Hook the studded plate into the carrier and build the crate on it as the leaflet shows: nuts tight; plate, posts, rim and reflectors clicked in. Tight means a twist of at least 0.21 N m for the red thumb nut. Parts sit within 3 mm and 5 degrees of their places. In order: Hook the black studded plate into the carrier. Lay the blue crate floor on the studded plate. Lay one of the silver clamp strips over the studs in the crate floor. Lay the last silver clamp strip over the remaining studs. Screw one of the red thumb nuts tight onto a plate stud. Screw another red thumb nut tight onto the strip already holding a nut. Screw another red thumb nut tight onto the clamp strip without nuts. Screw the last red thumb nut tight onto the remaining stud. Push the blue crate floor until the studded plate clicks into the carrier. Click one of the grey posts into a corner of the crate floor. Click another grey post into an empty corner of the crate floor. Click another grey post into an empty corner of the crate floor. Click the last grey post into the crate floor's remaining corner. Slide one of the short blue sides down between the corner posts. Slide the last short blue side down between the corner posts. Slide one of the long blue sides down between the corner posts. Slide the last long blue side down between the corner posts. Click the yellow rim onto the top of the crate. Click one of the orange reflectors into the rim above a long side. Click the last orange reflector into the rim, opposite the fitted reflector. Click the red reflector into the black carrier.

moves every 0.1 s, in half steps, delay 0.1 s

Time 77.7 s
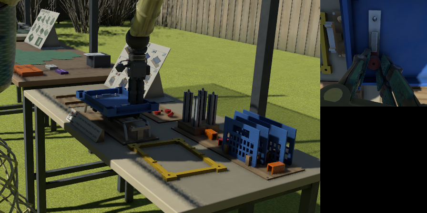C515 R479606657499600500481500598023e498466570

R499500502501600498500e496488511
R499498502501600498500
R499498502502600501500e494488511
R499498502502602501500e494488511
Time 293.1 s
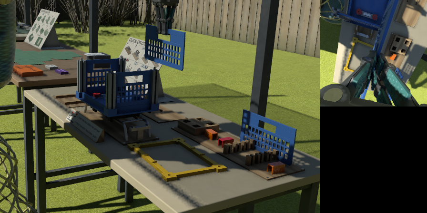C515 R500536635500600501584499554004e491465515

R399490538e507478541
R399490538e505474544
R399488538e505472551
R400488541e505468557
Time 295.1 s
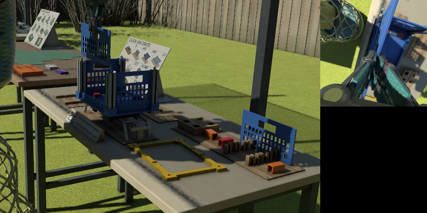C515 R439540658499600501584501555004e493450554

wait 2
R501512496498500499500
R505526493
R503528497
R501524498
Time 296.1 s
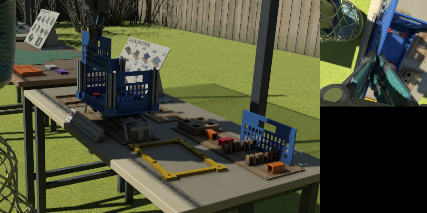C515 R440547657499600500584501555004e495453555

hold
R497498501
hold
hold
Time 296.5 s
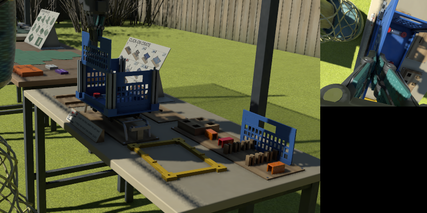C515 R440548657499600500584501555004e495453555

hold
R498498499
hold
hold
hold
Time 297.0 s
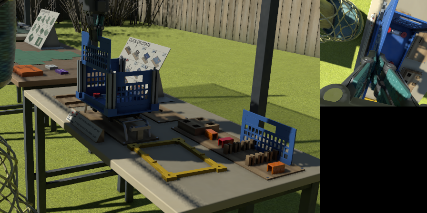C515 R440548657499600500584501555004e495453555

R500534500
R500570500e515534522
R499590502e521548529
R502592501e520548528
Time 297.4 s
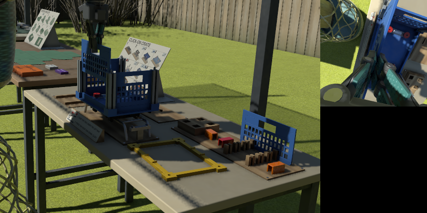C515 R440558657499600500584501555004e496457558

R500580500e517544525
R498564499e512536521
R498544499e508526513
R500528500
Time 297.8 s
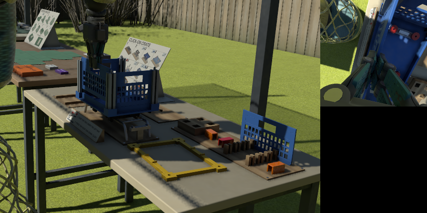C515 R440575657499600500584501554004e500466564

R500512500
hold
hold
R497500501500500500512
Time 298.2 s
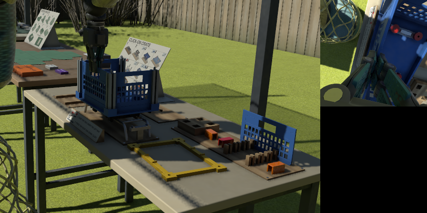C515 R440577657499600500584501554004e501469565

hold
R500500500
hold
R500482500
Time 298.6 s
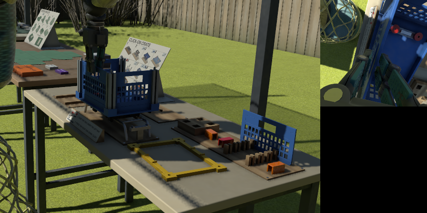C515 R440577657499600500584501554018e501469565

R502450501e492472480
R522434493500500500506e490472456
R555444482e491482429
R584466473e492496414
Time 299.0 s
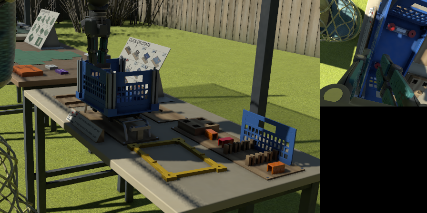C515 R444567656499600500584501555024e499464560

R599486467e492508414
R601500468e494518421
R601504468e495524432
R601506468e494522440
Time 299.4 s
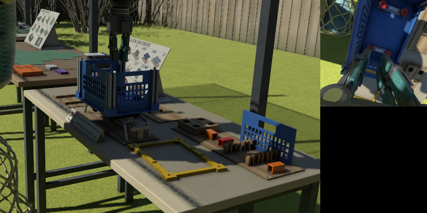C515 R465564649499600500584501555024e498466542

R601508468e492516444
R601508468e492518450
R601508468e493520459
R601510468e494518464
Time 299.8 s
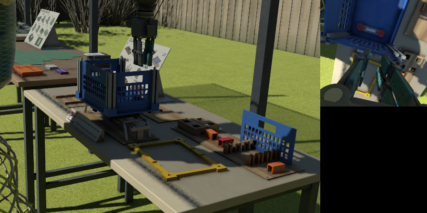C515 R488566642499600500584501554024e497470529

R599512467e495518473
R599514467e496518475
R600514470e499520480
R600516470e500518487
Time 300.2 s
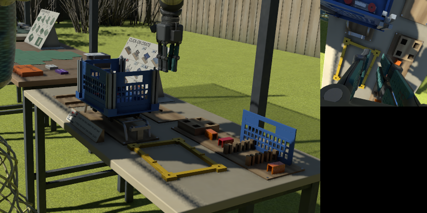C515 R510569635499600500584501554024e496474522

R600516470e501516492
R600514470499502497500e503514499
R598514469e504520499
R598516469
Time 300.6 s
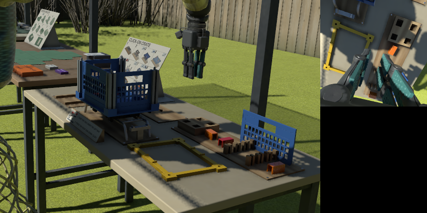C515 R533572629499600500584501554024e496478519

R600516470
R600516470
R600516470e510520519
R599514472e510520520
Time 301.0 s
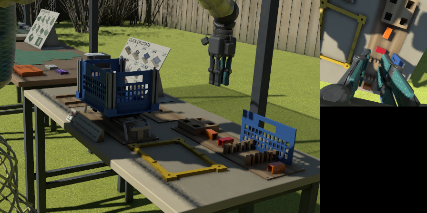C515 R555576622499600500584501554024e497482521

R597514471e513522528
R599514472e514524533
R600516470e516526540
R597524473e517532547
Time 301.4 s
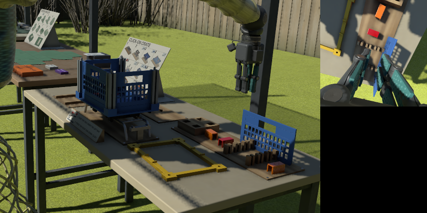C515 R577580615499600500584501554024e500487527

R592536474
R570554483
R539570493
R513560500
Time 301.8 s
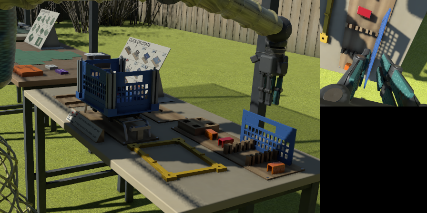C515 R595590609498600500584501554024e504495538

R501528503
R497504501499500497500
R497498503
hold
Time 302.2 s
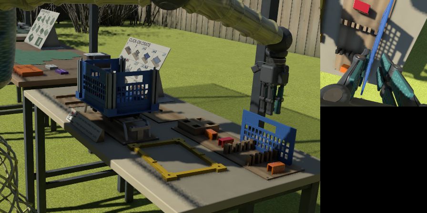C515 R596596609500600500584500554024e504499541

hold
R497512501
R497526501e500520500
R497534501
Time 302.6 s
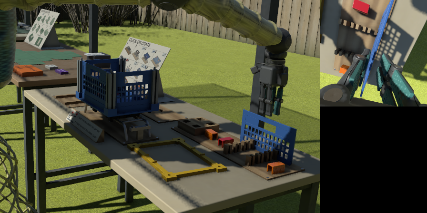C515 R595598610500600500584500554024e504499541

R498534499
R500530500
R499526502
R497516503
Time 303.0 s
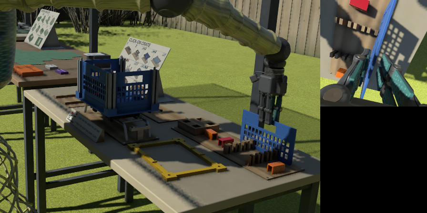C515 R596605609500600500584500554024e505504542

R497506501
hold
R500498500501500498476
hold
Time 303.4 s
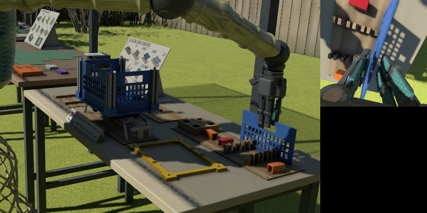C515 R595607609500600500584500554024e505505543

hold
hold
hold
hold
R497468501500500500500
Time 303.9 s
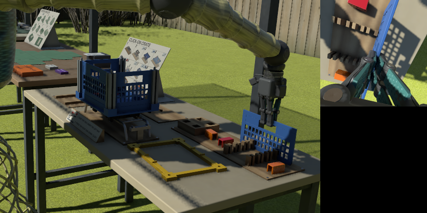C515 R595607609500600500585500553004e505505542

R495438502
R478418513e495458477
R459416526e492456469
R442426537e492454474
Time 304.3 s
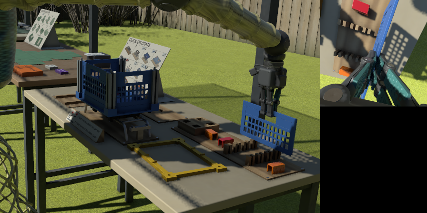C515 R594596611500600500584500553004e504499539

R428442546e490458475
R420452550e489462477
R416456551e493468485
R415458553
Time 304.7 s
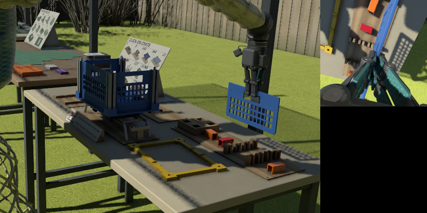C515 R579582619501600500584499554004e502489533

R417458553
R417458553
R417458553e496476501
R417458553
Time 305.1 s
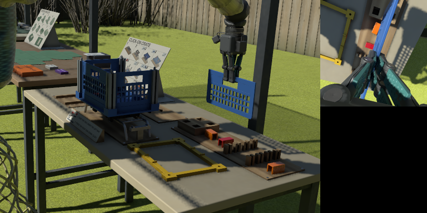C515 R561573630501600500584499554004e500481532

R418460551
R417458553
R417458553e498474518
R417458553e499476521
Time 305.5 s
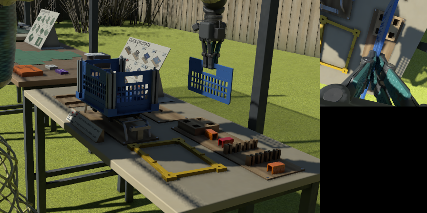C515 R543564641501600500584500554004e499475533

R418460551e498474523
R419456554e498472529
R419458554
R419458554
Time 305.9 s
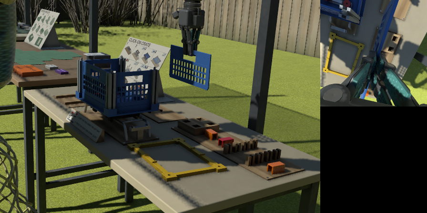C515 R525555652501600500584500554004e498469538

R417458553e495468537
R418458551e495470537
R420458552e496472541
R420458552
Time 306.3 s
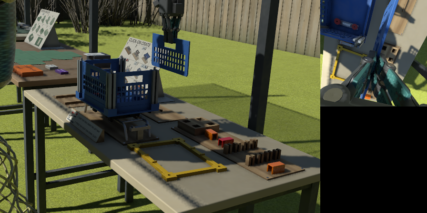C515 R507546663500600500584500554004e497461546

R418460551
R417462553e491468550
R420472552501498503500e492478552
R434506542e498492548
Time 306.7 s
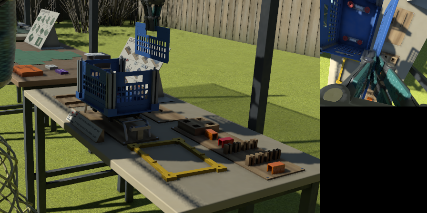C515 R489537675500600500584500554004e495454557

R452536532e504506542
R475532517e504510525
R492512504500500500500e502504507
hold
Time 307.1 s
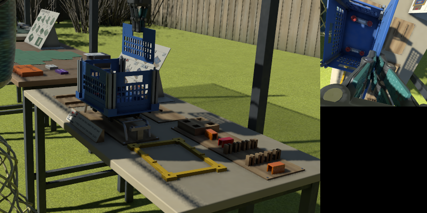C515 R478541682499600500584501555004e495453566

hold
R502510501
R506520502
R504524501
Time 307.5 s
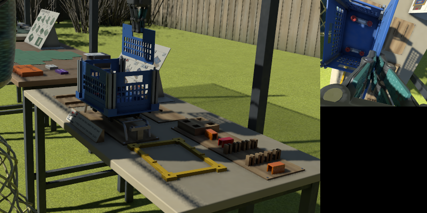C515 R478542681499600500584501555004e495454566

R500522500
R497518501
R497514501
R500508500
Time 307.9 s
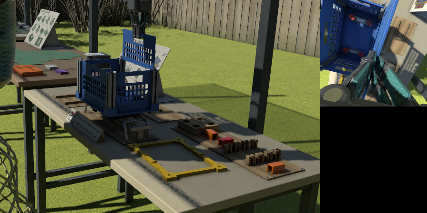C515 R478547681499600500584501555004e496455567

hold
hold
hold
R499534502e509522505
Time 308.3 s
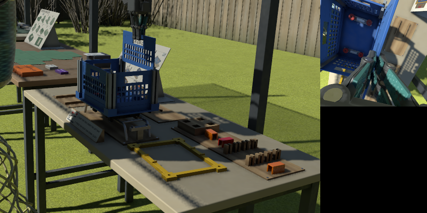C515 R478548681499600500584501554004e496456567

R499570502e514538514
R502592501e515544518
R503592499e515544518
R500580500e513542517
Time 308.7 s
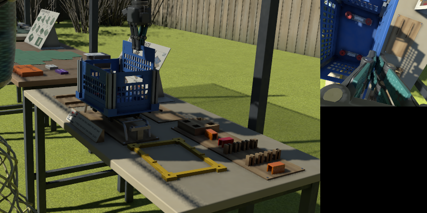C515 R478561681499600499584502554004e498462570

R500564500
R500546500
R501528503
R501512503
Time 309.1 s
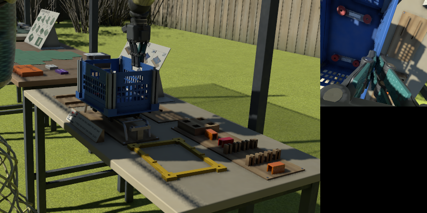C515 R478576681499600500584501554004e501469573

hold
R502500501
hold
R500500500
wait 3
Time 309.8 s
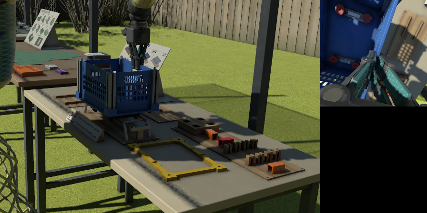C515 R478577681499600499584501554004e501470574

hold
hold
hold
hold
R500500500500500500512
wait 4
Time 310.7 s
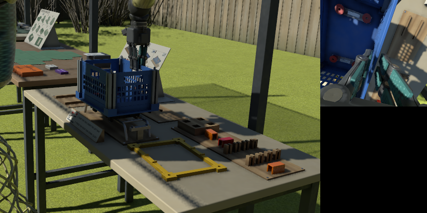C515 R478577681499600499584501554018e501470574

R499480502
R500450500500500500512
R510432484e493472466
R527436459500502500500e495478437
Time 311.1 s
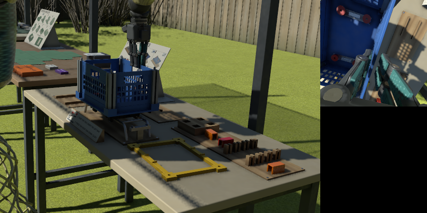C515 R478573681499600500584501554019e500467572

R545458433e496486418
R556480422500502500500e496498409
R557496418500502500500e496508409
R557500418500502500500e494510411
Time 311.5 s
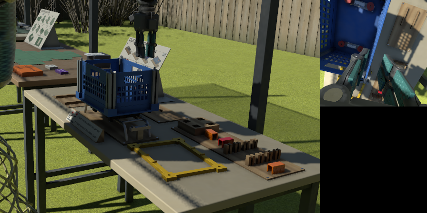C515 R487563669499600500585500553030e499464556

R557500418498502499500e491512412
R558502417497502501500e489514418
R553520423499502502500e490520428
R548546432500502500500e494530440
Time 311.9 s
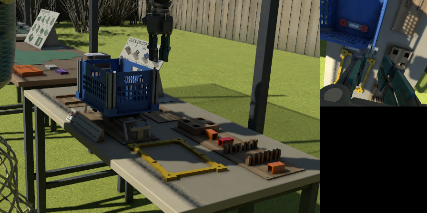C515 R501563651499600500585501552030e498467536

R544564437499502497500e497538450
R543566439499502497500e497538456
R543566439498502499500e496536458
R542566436500504500500e494536457
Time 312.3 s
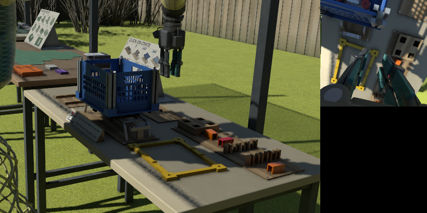C515 R511575636500600500586500551030e497475524

R541566438e493534459
R541568438e493534461
R543566439e494534470
R543566439499502497500e493534468
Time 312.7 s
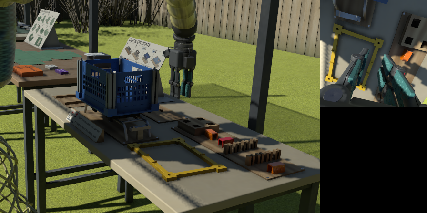C515 R521590622499600500587501549030e495482515

R542566441501504498500e493534472
R541570440e494536475
R537574445
R531580454498502499500
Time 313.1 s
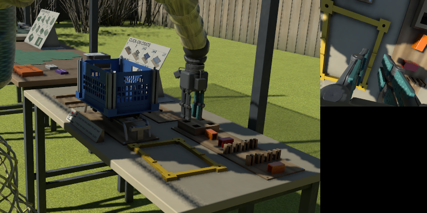C515 R531606609499600500588500548030e494490509

R522582468e506536506
R512578485501502498500
R504554495
R500522500
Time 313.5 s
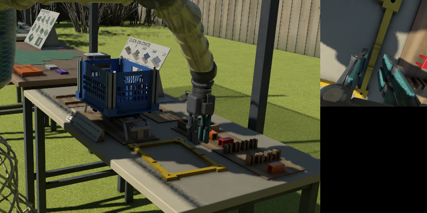C515 R536624601499600500589501546030e495498510

hold
hold
hold
hold
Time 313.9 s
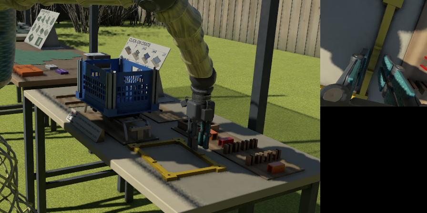C515 R536627601500600500589500546030e496499511

R500516500
R500530500
R500532500
R502522501
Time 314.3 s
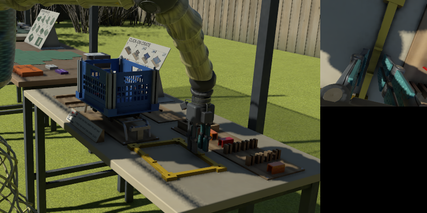C515 R536630601500600500589500546030e496500513

R500510500
Re499506497
hold
R497498501500500500470
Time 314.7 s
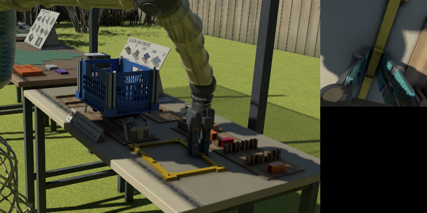C515 R537633601500600500589500546030e497502514

hold
hold
hold
hold
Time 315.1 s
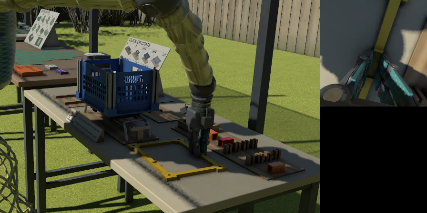C515 R536633601500600500589500546016e497502514

hold
R497460503
R495420509e489468477
R490398516e487462476
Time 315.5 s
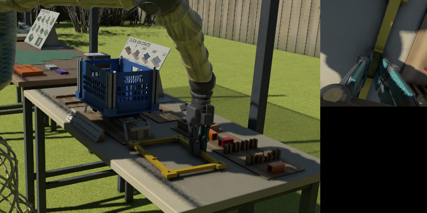C515 R536628602500600501589499546016e496500512

R484398522499498502500e489460483
R480402527e490460488
R481402529499498502500e491456495
R479400529e491460495
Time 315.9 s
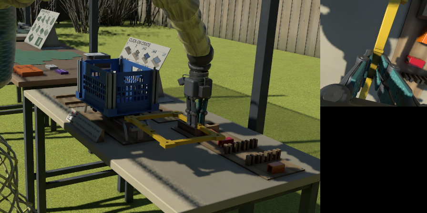C515 R533606606500600500588500547016e494492508

R479398529499498502500e491462495
R479402529e494464500
R478404531499498502500e494462504
R480402533e494460506
